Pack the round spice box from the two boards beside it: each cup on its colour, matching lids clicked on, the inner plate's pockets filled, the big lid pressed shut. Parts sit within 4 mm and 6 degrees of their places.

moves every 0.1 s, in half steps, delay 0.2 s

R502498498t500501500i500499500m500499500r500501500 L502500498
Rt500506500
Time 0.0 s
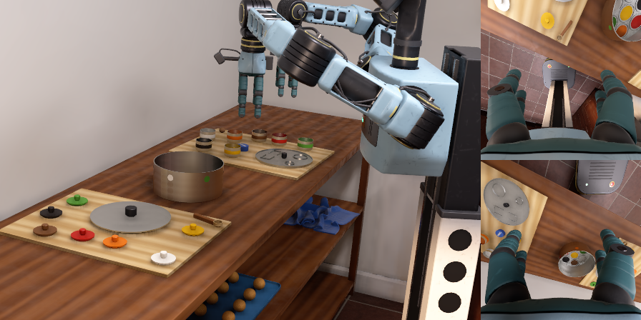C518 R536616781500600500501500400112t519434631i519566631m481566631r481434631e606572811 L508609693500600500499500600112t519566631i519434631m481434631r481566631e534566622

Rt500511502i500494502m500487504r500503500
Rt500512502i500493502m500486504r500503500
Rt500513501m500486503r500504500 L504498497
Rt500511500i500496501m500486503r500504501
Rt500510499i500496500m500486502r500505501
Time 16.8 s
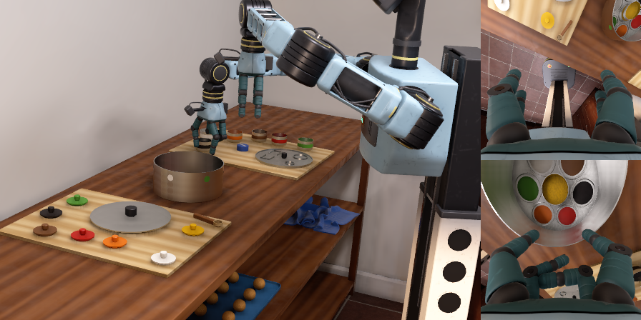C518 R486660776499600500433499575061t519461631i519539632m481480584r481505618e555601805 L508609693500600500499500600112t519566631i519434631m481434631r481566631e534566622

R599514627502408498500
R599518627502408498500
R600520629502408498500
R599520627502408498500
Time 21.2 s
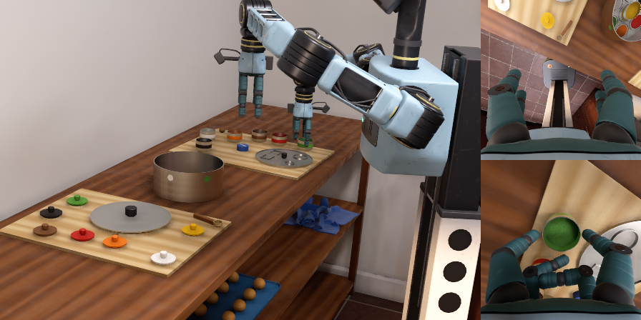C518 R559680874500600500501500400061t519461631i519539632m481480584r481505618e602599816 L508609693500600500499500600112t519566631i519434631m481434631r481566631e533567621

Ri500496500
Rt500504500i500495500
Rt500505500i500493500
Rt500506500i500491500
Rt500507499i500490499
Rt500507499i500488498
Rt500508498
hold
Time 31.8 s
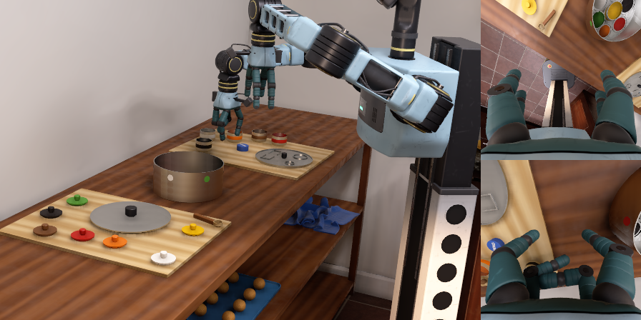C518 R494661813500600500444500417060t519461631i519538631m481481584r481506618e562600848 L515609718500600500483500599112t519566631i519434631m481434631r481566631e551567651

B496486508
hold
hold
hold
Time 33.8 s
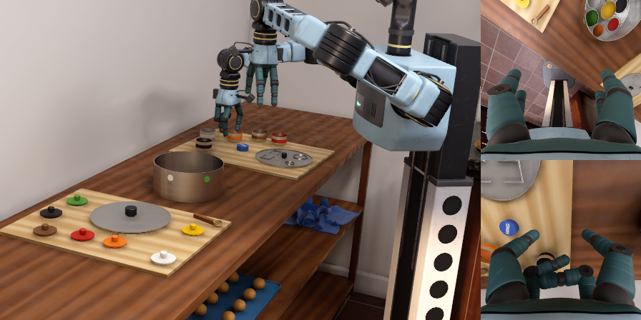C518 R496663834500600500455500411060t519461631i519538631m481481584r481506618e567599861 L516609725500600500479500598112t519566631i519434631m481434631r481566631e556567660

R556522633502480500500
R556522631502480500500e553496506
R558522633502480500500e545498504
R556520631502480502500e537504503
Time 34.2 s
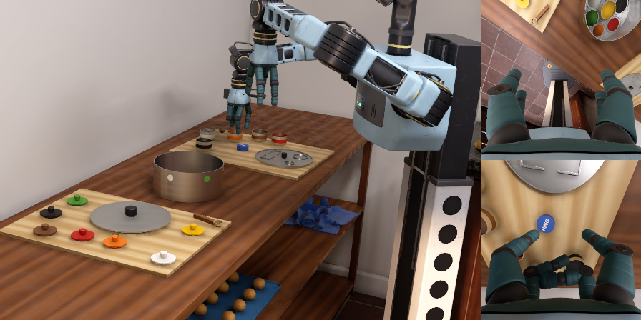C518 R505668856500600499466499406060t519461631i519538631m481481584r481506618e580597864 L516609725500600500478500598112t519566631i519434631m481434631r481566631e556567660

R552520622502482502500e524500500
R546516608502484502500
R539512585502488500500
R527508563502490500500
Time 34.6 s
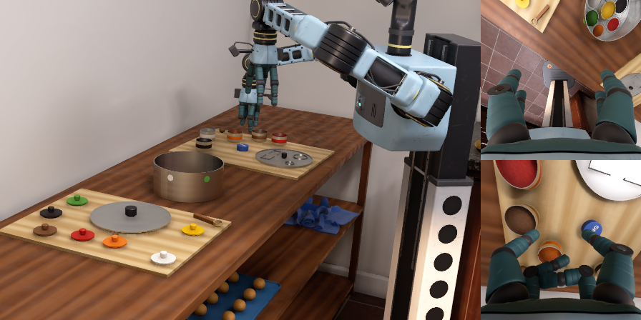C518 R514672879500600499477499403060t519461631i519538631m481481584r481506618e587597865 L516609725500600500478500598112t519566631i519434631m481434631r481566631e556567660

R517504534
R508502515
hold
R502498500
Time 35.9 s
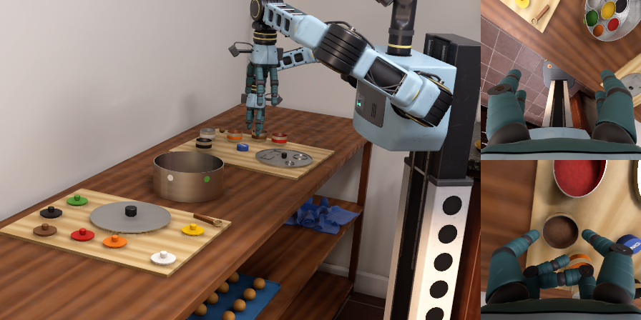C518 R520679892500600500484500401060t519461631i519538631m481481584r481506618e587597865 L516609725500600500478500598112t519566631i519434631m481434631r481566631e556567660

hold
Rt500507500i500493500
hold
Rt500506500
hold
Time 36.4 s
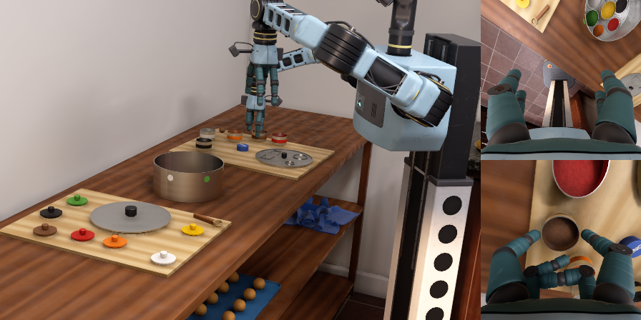C518 R520680892500600501484501401054t519465631i519535631m481481584r481506618e586597864 L516609725500600500478500598112t519566631i519434631m481434631r481566631e556567660

Rt500504500i500496501
Rt500505499i500494500
Rt500506499i500492500
R502498500t500507498i500490499
Ri500488499
Ri500487498
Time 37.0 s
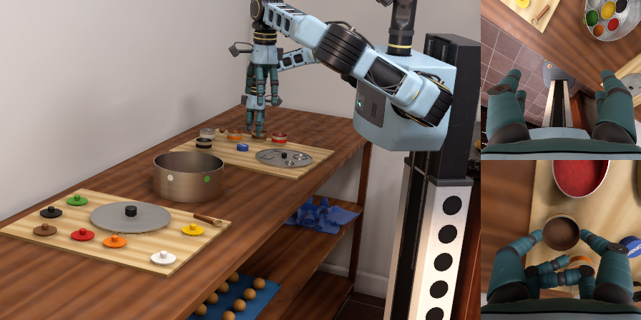C518 R520680892500600501484501401048t519468631i519533632m481481584r481506618e586597865 L516609725500600500479500598112t519566631i519434631m481434631r481566631e556567660

hold
hold
R499480490500506500500
R493464477500514500500
R481454452500528500500
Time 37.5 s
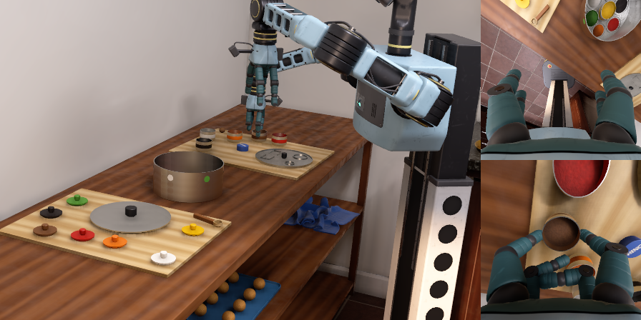C518 R520680892500600500484500401048t519469630i519533632m481481584r481506618e586597864 L516609725500600500478500598112t519566631i519434631m481434631r481566631e556567660

R471456429500542500500
R460462409500556500500
R455466397500562500500
R452472392498566500500
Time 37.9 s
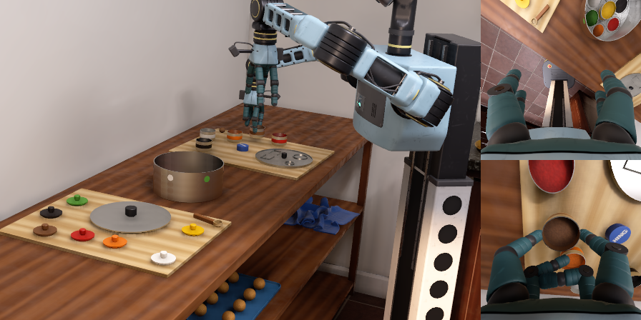C518 R517674886500600501470501405048t519469630i519533632m481481584r481506618e587596864 L516609725500600500478500598112t519566631i519434631m481434631r481566631e556567660

R454474390498568502500
R454476390498570502500
R454476390500570500500
R452478390498568500500
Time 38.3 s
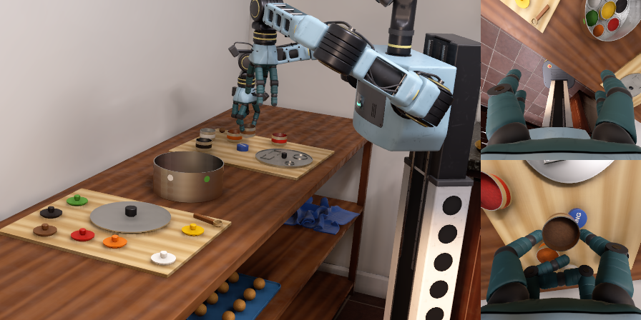C518 R509669868500600501437501422048t519469630i519533632m481481584r481506618e583596864 L516609725500600500478500598112t519566631i519434631m481434631r481566631e556567660

R451478388498568500500
R452478390498568502500
R454478390500570502500
R454476390500570502500
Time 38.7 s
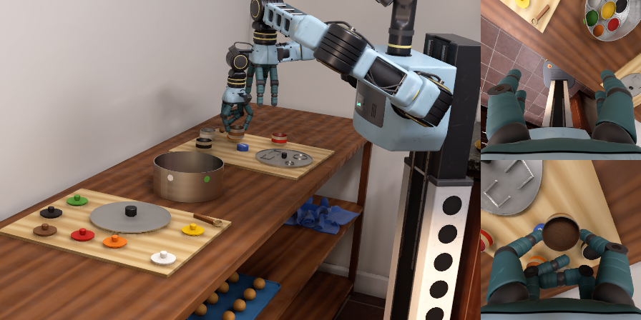C518 R500665849500600501411500454048t519469630i519533632m481481584r481506618e574598863 L516609725500600500479500598112t519566631i519434631m481434631r481566631e556567660

R454476390498570500500
R454476390498568500500e418506465
R452478390498568500500e417502460
R452478390500568502500e416498452
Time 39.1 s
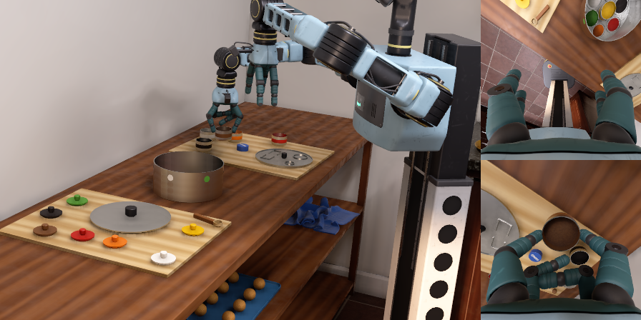C518 R492662831500600501400500493048t519469630i519533632m481481584r481506618e562600859 L516609725500600500479500598112t519566631i519434631m481434631r481566631e556567660

R454478390500568502500
R454476390500568502500
R453478388500570502500
R453482388500570502500
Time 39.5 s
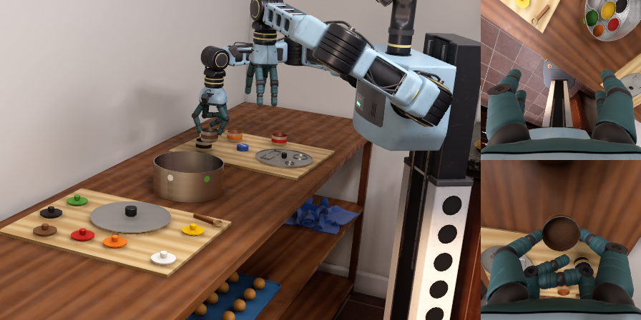C518 R483658812501600501406500533048t519469630i519533632m481481584r481506618e548600852 L516609725500600500479500598112t519566631i519434631m481434631r481566631e556567660

R453490388498570502500
R453494388498568502500
R454496390500568502500e438500406
R454500390500568502500e443498399
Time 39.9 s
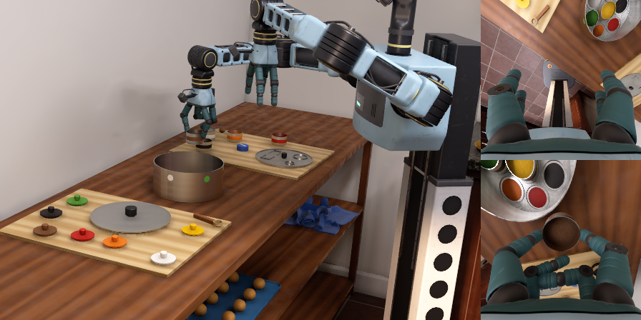C518 R474655793501600501427500568048t519469630i519532632m481481584r481506618e535600839 L516609725500600500479500598112t519566631i519434631m481434631r481566631e556567660

R452504390501568504500e450496394
R454508395501566504500
R460510405501560504500
R469508424499548504500
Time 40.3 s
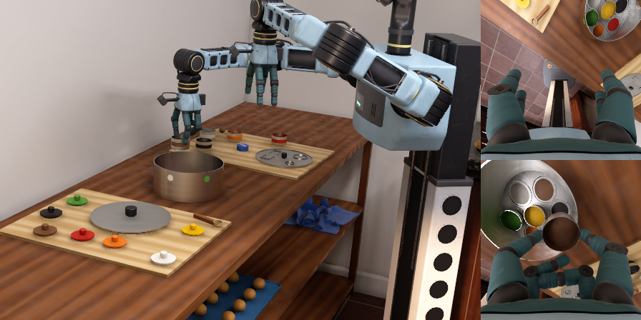C518 R466656774501600501460500592048t519469630i519532632m481481584r481506618e525600823 L516609725500600500479500598112t519566631i519434631m481434631r481566631e556567660

R478508445498534502500
R487504469498520502500
R496500486500510502500
hold
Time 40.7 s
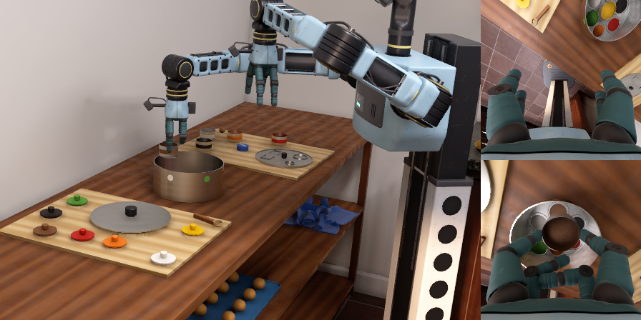C518 R460657760501600500489500599048t519469630i519532632m481481584r481506618e520601807 L516609725500600500479500598112t519566631i519434631m481434631r481566631e556567660

hold
hold
R502522502
R505550503498500502500
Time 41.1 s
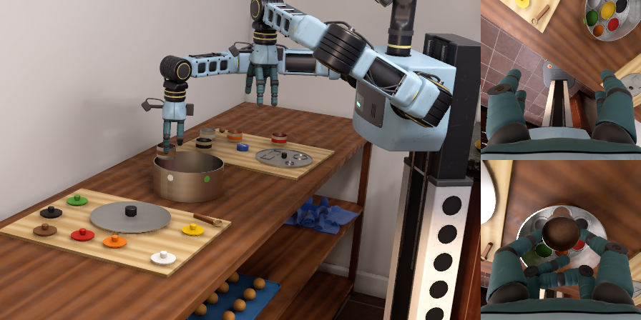C518 R459658758500600500494500600048t519469630i519532632m481481584r481506618e520601805 L516609725500600500479500598112t519566631i519434631m481434631r481566631e556567660

R505582503
R504600501
R502596502
R502578500
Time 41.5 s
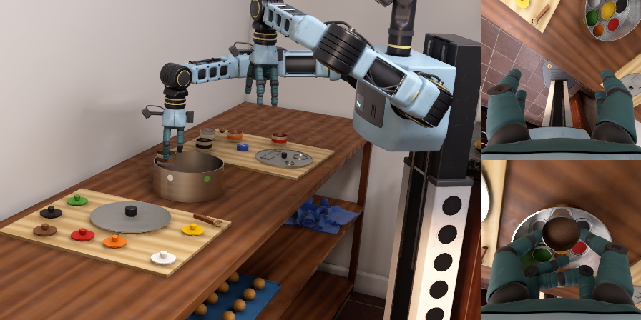C518 R459665759500600500494500600048t519469630i519532632m481481584r481506618e520605805 L516609725500600500478500598112t519566631i519434631m481434631r481566631e556567660

R504552499
R504534499
hold
hold
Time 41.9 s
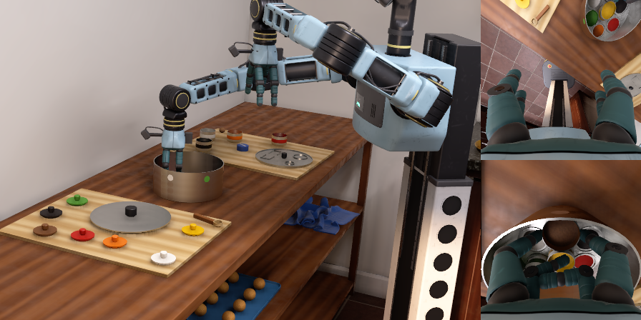C518 R459679759500600500494500600048t519469630i519532632m481481584r481506618e521611803 L516609725500600500478500598112t519566631i519434631m481434631r481566631e556567660

hold
Rt500493500i500507500r500507496
Rt500488500i500512500r500508496
R502500500t500484499i500513499
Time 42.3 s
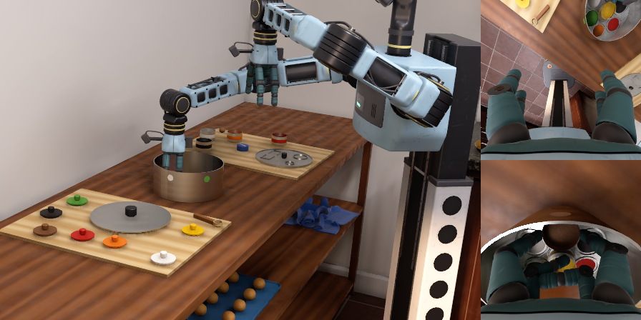C518 R459681759499600500494500600048t519468630i519533632m481481583r481506618e521612802 L516609725500600500478500598112t519566631i519434631m481434631r481566631e556567660

Rt500494500i500506500r500508496
Rt500503500i500499500r500508495
Rt500507500i500496500
Rt500506500i500496500r500508494
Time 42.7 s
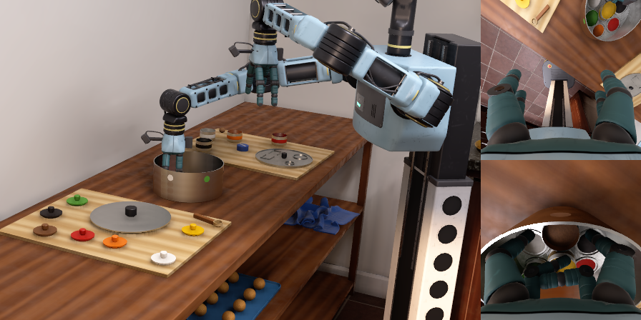C518 R459682759499600500494500600072t519455630i519543631m481481584r481507617e521612802 L516609725500600500478500598112t519566631i519434631m481434631r481566631e556567660

Ri500497500
hold
Rr500504498
Rt500500501r500503499
Rr500502499
Rr500504498
Rr500507497
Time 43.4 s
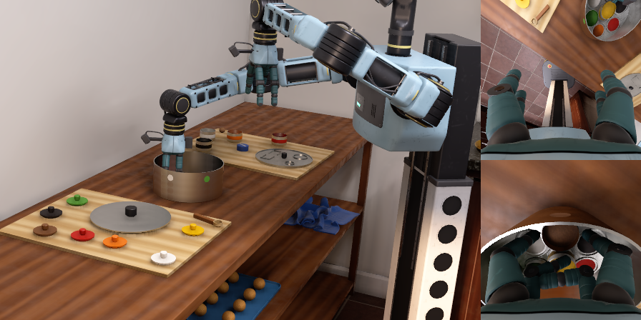C518 R459682759499600500494500600060t519462631i519539632m481481583r481507617e521612802 L516609725500600500479500598112t519566631i519434631m481434631r481566631e556567660

R504488499r500507497
R504466499e496480503
R504438501
R505408503t500499500r500504497
R506402513500502500500
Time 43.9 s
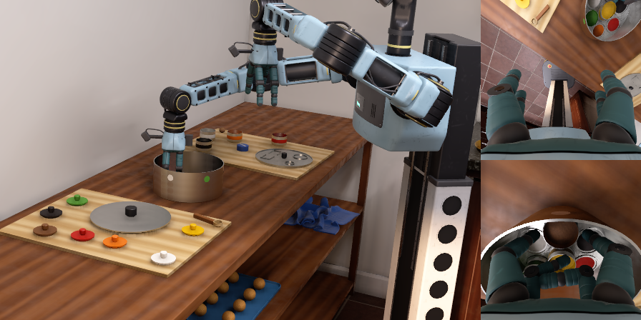C518 R459679759499600500494500600060t519462631i519539632m481481584r481507618e521611803 L516609725500600500479500598112t519566631i519434631m481434631r481566631e556567660

R509412531500506500500r500503498
R515436560502510498500
R520462594502516498500
R526482624500520498500e531490599
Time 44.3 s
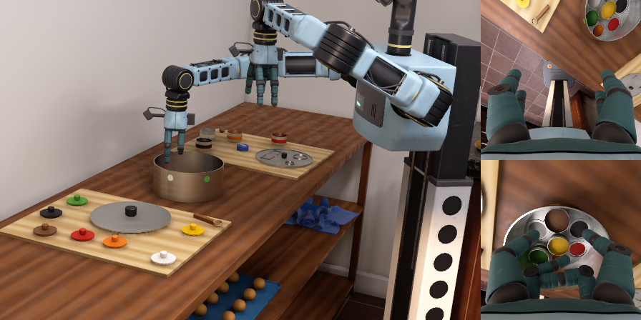C518 R459664762499600500496500600061t519461631i519539632m481481583r481506618e521605808 L516609725500600500479500598112t519566631i519434631m481434631r481566631e556567660

R531494641500524498500e544492609
R532500651500526500500e552492608
R532506653500528498500
R532510653500528498500
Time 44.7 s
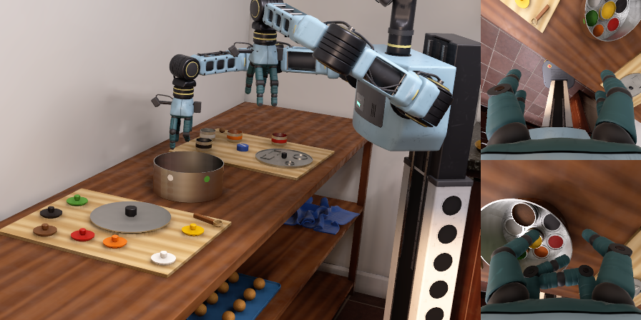C518 R463660782499600500507500600061t519461631i519539632m481481583r481506618e526602824 L516609725500600500478500598112t519566631i519434631m481434631r481566631e556567660

R532516653502528498500
R532520653502526500500
R532522653502526500500
R532520651500526500500
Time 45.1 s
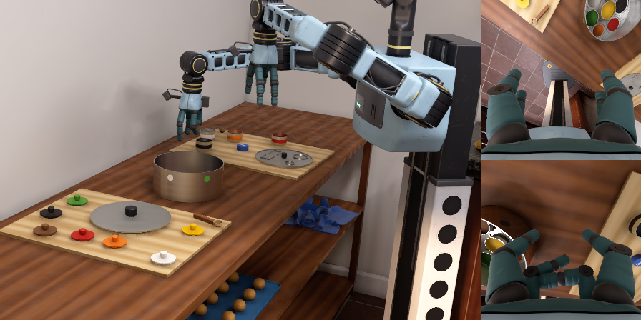C518 R468663809499600499524501597061t519461631i519539632m481481583r481506618e536602841 L516609725500600500478500598112t519566631i519434631m481434631r481566631e556567660

R532520651500528500500
R532520651502528500500e550494535
R532522651502526500500e538494527
R532522649502526500500
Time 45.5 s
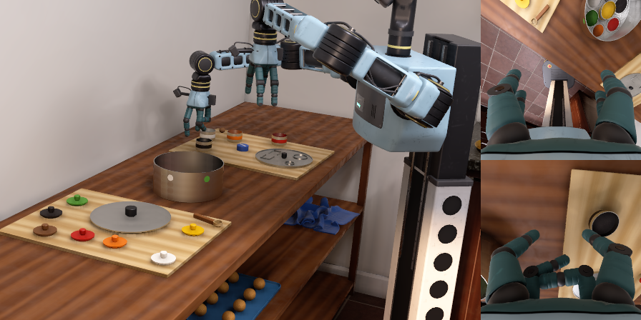C518 R473667835499600499539501592061t519461631i519539632m481481583r481506618e547603851 L516609725500600500478500598112t519566631i519434631m481434631r481566631e556567660

R532522649502526500500
R531520645502526500500
R530518637502524500500
R527514615502520500500
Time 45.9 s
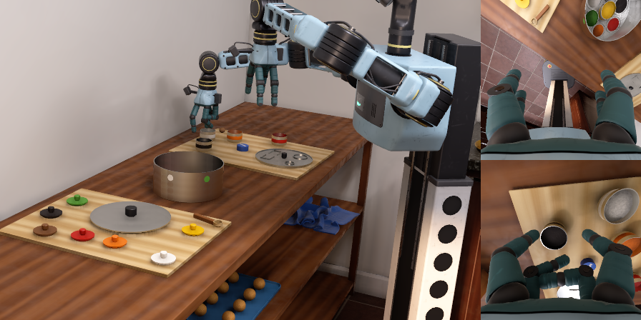C518 R478671861500600499552501585061t519461631i519539632m481481583r481506618e554602855 L516609725500600500479500598112t519566631i519434631m481434631r481566631e556567660

R521510588502516502500
R514506557502510502500
hold
hold
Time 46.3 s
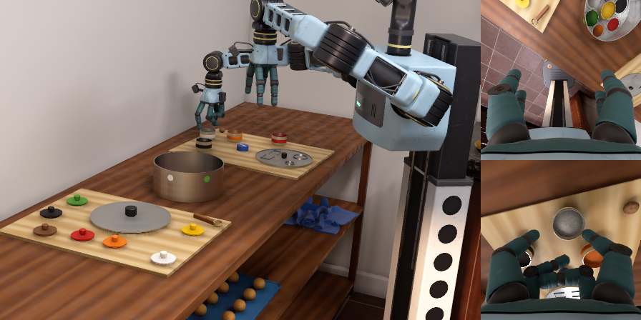C518 R482674880500600499562501578061t519461631i519539632m481481583r481506618e554603855 L516609725500600500479500598112t519566631i519434631m481434631r481566631e556567660

hold
R502498498
hold
R502500498500500500500
R503510495
R505522493500500498500
